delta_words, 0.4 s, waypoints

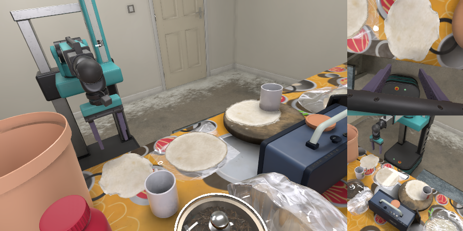R -280 430 613, 0 100 1, -88 0 -48, 79. Camera 1246, -6 50 87, 99 12 0

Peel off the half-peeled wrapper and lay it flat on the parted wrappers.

R right 3 down 3 near 10 cw 1 close 5
